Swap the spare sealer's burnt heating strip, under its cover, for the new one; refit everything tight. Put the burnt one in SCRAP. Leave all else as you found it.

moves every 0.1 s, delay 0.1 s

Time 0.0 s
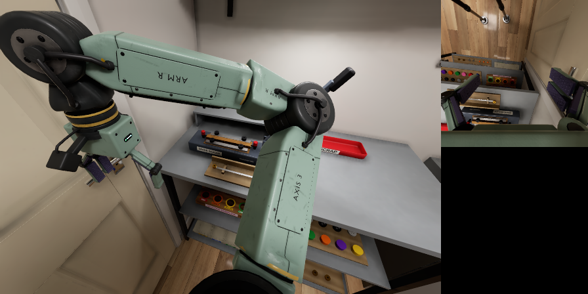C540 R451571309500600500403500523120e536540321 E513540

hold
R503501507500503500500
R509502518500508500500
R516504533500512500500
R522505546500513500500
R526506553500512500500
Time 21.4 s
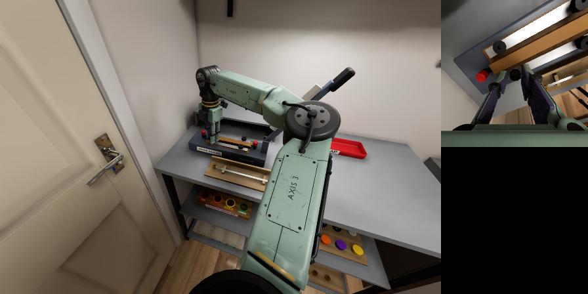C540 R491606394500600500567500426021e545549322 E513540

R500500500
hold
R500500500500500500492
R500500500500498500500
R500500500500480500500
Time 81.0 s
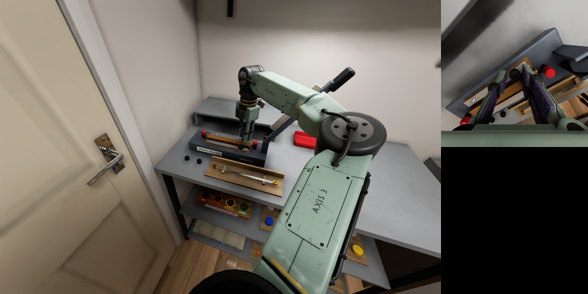C540 R526606397500600500547500412029e558550312 E513540

hold
hold
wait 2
R500501500
hold
hold
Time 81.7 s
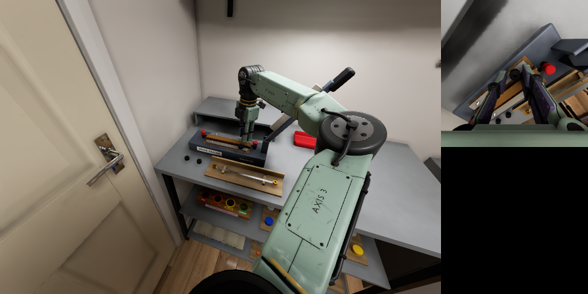C540 R526606397500600500546500411029e558550312 E513540

hold
R500500500500500500485
hold
hold
hold
hold
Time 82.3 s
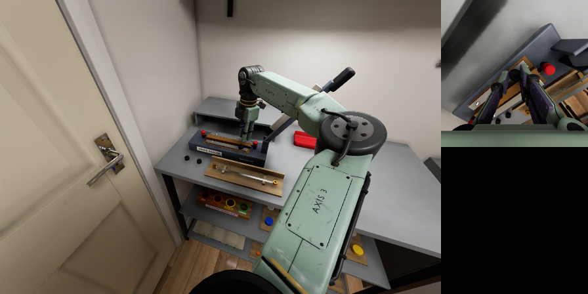C540 R526606397500600500546500411021e558550312 E513540

hold
R500500500500494500492
R500500500500473500500
R500500500500451500500
R500499500500441500500
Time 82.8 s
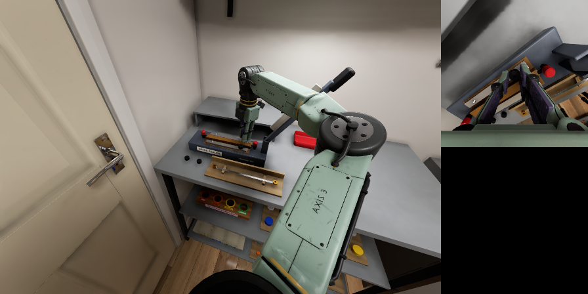C540 R526606396500600500568500427020e559552313 E513540

R500499500500441500500
R500499500500440500500
R500499500500439501500
R500499500500439501500
R500499500500439500500
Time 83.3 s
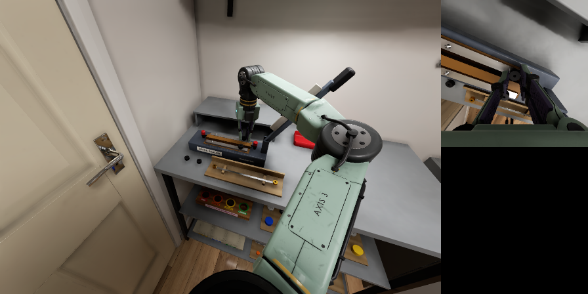C540 R526606396500600500596500528020e560556314 E513540

R500498500500440500500
R500498500500439501500
R500498500500440501500
R500498500500439501500
R500498500500439500500
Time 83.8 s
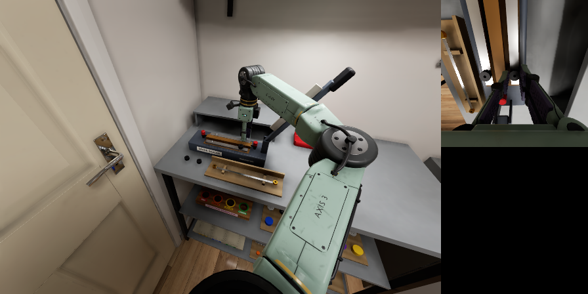C540 R527606396500600500528500596020e561559314 E513540

R500498500500439500500
R500498500500439500500
R500497500500440500500
R500497500500441500500
R500497500500440501500
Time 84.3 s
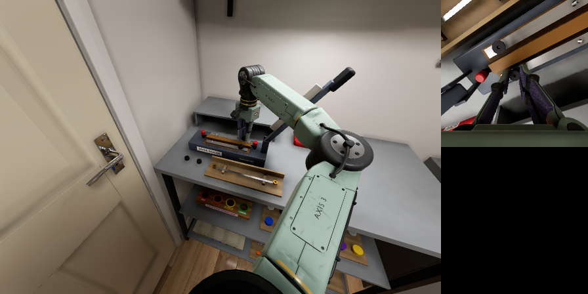C540 R527606396500600500419501559020e561563315 E513540

R500497500500439501500
R500497500500446500500
R500497500500466500500
R500497500500489500500
hold
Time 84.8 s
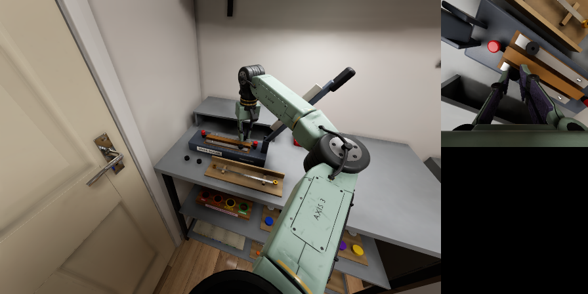C540 R527606396500600500402500478020e561564315 E513540

hold
R500500500
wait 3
R500500500500500500510
R500500500500500500509
hold
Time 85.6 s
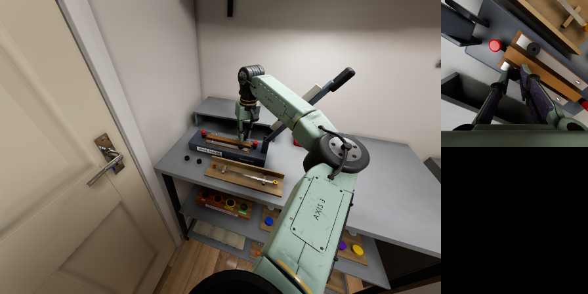C540 R527606397500600500403500477028e561564316 E513540

hold
R500500499500502500500
R500500499500520500500
R501499500500542500500
R501500500500553500500
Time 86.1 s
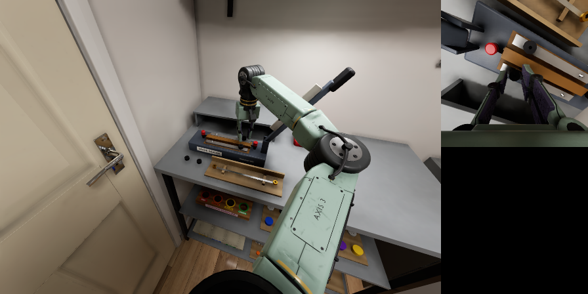C540 R527605396500600500400500508029e561564315 E513540

R500500500500555500500
R499500500500556500500
R499500500500555500500
R500500500500556500500
R500500499500557500500
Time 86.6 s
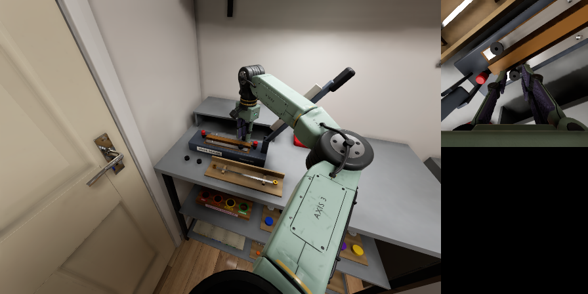C540 R527606396500600500456500590029e561561315 E513540

R500500499500556500500
R500500500500555500500
R500500500500557500500
R499500500500556500500
R499500501500556500500
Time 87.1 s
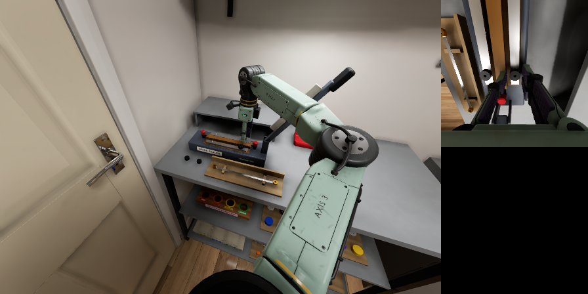C540 R526606396500600500556500583029e561558314 E513540

R500500501500555500500
R500500500500556500500
R500500500500556500500
R500500500500557500500
R500500500500557500500
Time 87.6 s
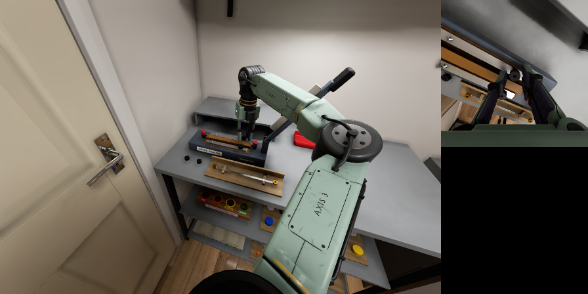C540 R526606397500600500600500496029e560554313 E513540

R500500500500557500500
R500500501500554500500
R500500500500536500500
R500500500500514500500
hold
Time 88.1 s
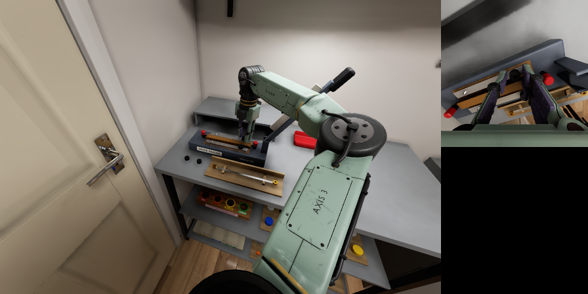C540 R526606397500600500571500430029e559551312 E513540

hold
R500500500500500500485
hold
hold
hold
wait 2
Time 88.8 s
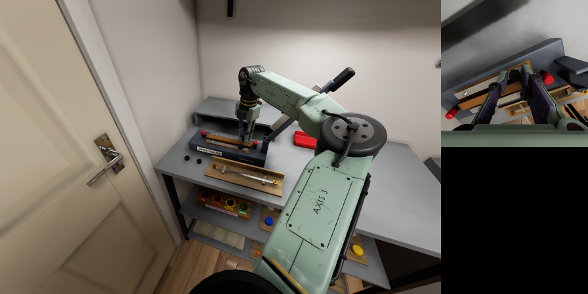C540 R526606397500600500571500429021e559551312 E513540

hold
hold
R500500500500497500492
R500500500500479500500
R500499500500458500500
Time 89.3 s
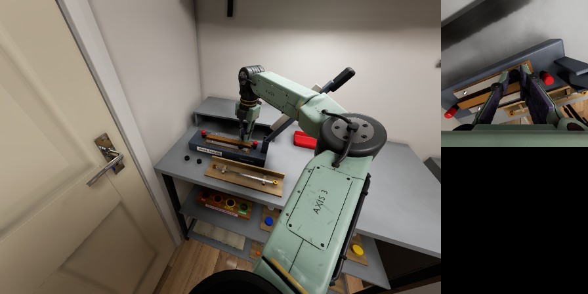C540 R526606397500600500579500438020e559551312 E513540

R500499500500446500500
R500499500500445500500
R500499500500444500500
R500499500500444500500
R500499500500443500500
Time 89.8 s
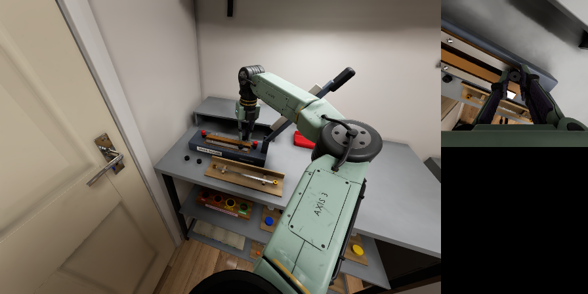C540 R526606396500600500594500535020e560556313 E513540

R500498500501444500500
R500498500501443500500
R500498500500443500500
R500498500500443500500
R500498500500444500500
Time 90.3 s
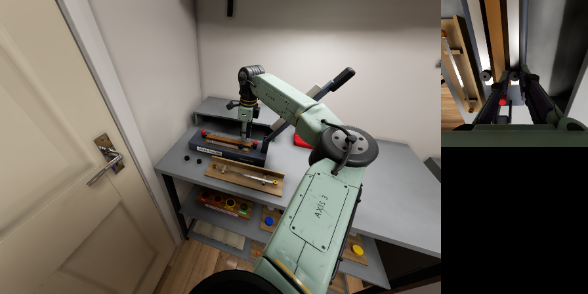C540 R526606396500600500527500596020e561559314 E513540

R500498500500444500500
R500498500500444500500
R500497500500445500500
R500497500500444500500
R500497500500444500500
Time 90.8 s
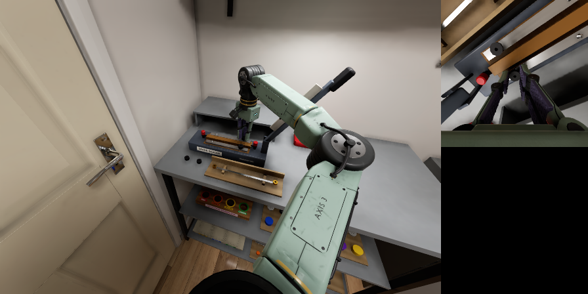C540 R527606396500600500424500565020e561562315 E513540

R500497500500444500500
R500497500500444500500
R500497500500446500500
R500501500500464500500
R500501500500486500500
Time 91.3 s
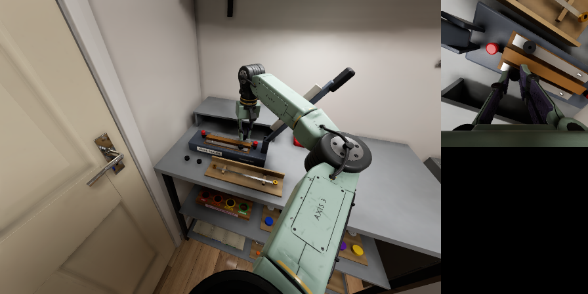C540 R527605396500600500402500479020e561564315 E513540

hold
hold
R501494500
R500488498500502500500
R496483486500514500500
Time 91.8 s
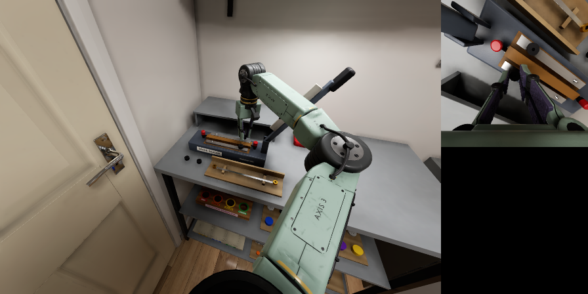C540 R527603396500600500403500477020e561563315 E513540

R493483472500528500500e513482482
R497492460500540500500e522479470
R505503453499548501500e528484462
R518509454499551502500
R530510458499551501500
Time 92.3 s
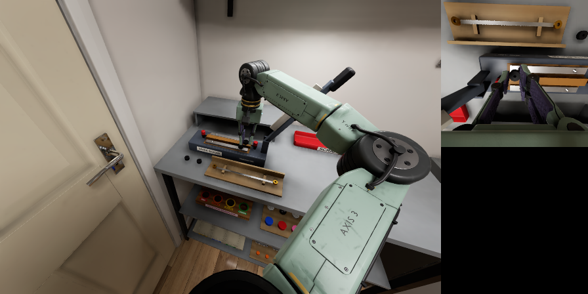C540 R528600376500600501413500549020e573554299 E513540

R537510461499552501500
R540511463499553501500e525502455
R542510465499552501500e521502455
R543510467499552500500e516497454
R542510468499552500500
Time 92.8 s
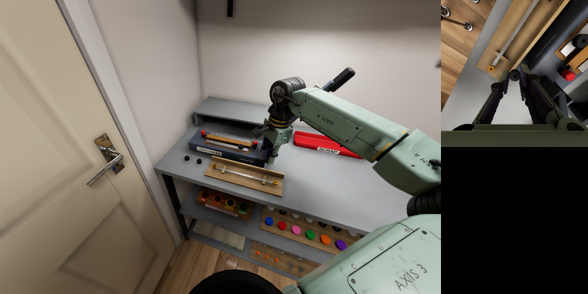C540 R547605358500600500481500598020e583554278 E513540

R541511469500551500500
R541516469500552500500
R537522472499552500500
R524527482499549500500
R512530491500544500500
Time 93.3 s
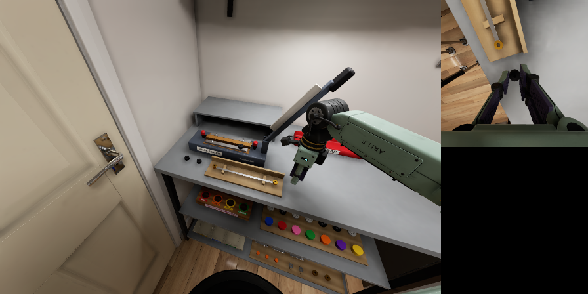C540 R568615342499600500575500566020e588552253 E513540

R503524498500527499500
R501514500
R500506500500501500500
hold
hold
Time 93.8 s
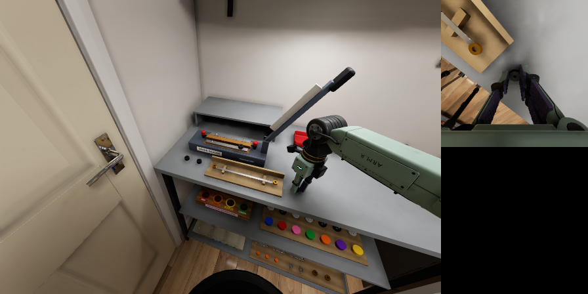C540 R569623341500600500589500546020e588553253 E513540

R500500500500500500511
hold
hold
hold
hold
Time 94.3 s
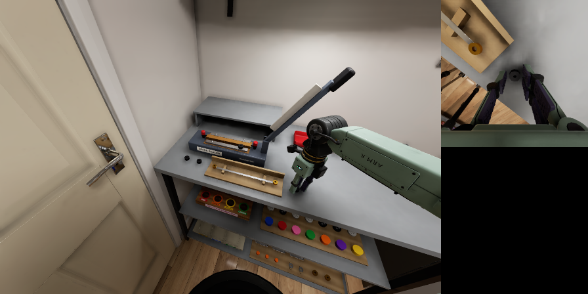C540 R569623341500600500589500546031e588553253 E513540

hold
R500494500
R499483500e499497499
R495472501500510500500e500500501
R487465503500529500500e500501506
R475468505500543500500e497493511
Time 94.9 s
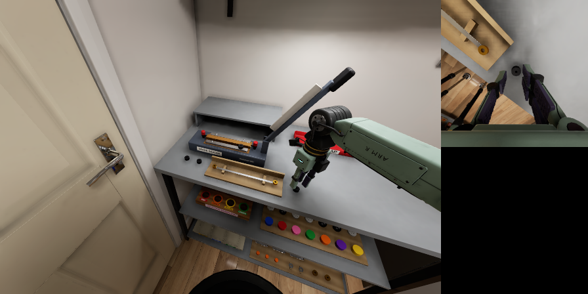C540 R567614341500600500593500536031e588552253 E513540

R463478507500548500500e495492519
R457488509499549500500e496497525
R456493511500550501500e495499528
R456493516500551500500e494501534
R458492522500551500500e490497538
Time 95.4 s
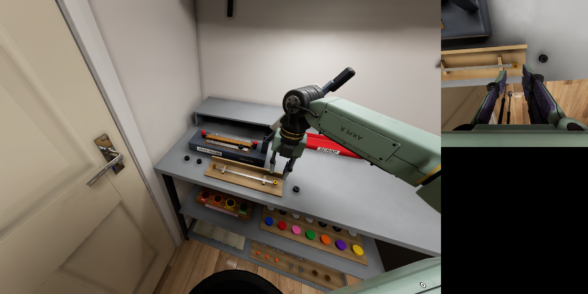C540 R547605346500600500586500449031e586550263 E513540

R464492528500550501500e488499540
R468492533500551501500e483496542
R474493537500550500500e482501543
R477493541500551500500e478497542
R480494542500550500500e474491537
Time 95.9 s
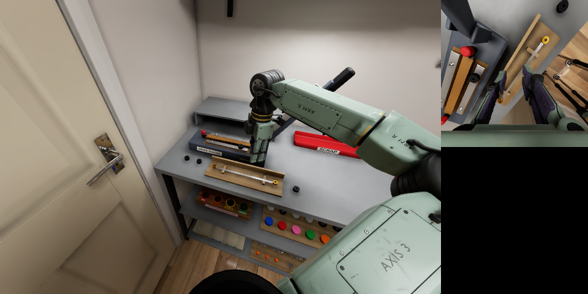C540 R530600363500600499512499401031e579549285 E513540

R482493543501550500500e471486534
R485497538501544500500e474490528
R489503529501535499500e480495521
R494506517501522499500
R498503507501509500500
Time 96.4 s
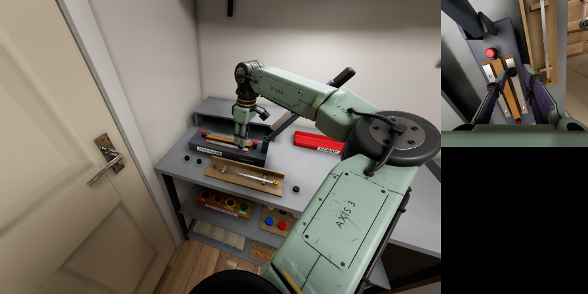C540 R521600383500600499437500422031e564545304 E513540

hold
hold
hold
R500503500500504500500
R501505500500507500500
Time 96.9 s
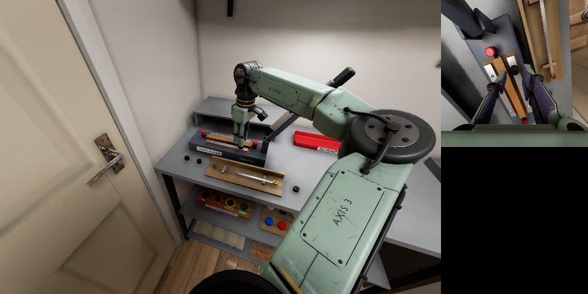C540 R521600383500600500434500425031e564545304 E513540

R501508500500505500500
R500510500
R500512500
R500511500
R500507500
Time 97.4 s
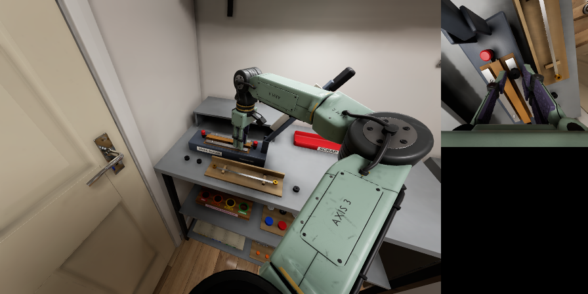C540 R522605383500600500431500428031e565546304 E513540

hold
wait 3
R500500500500500500469
hold
hold
hold
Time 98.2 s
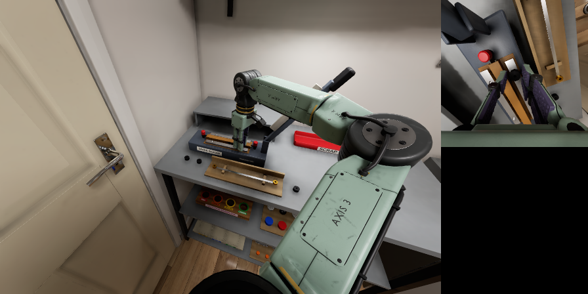C540 R522606383500600500431500428022e565547304 E513540

hold
hold
hold
hold
R500500500500496500500
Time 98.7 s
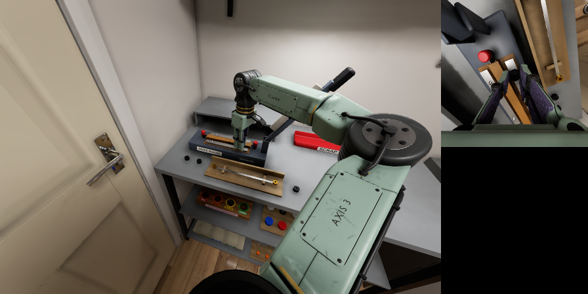C540 R522606383500600500431500428020e565547304 E513540

R500500500501477500500
R500500500501456500500
R500500500500445500500
R500500500500444500500
R500500500500444500500
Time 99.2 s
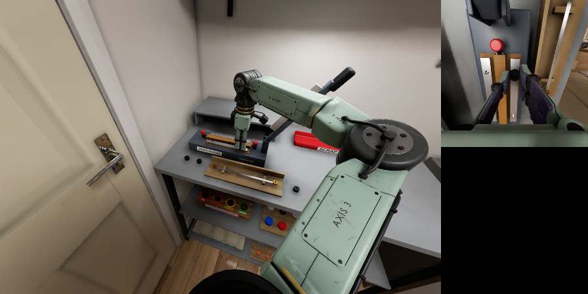C540 R522606383500600500478500403020e566550304 E513540

R500500500500444500500
R500500500500444500500
R500500500500444500500
R500500500500444500500
R500500500500443500500
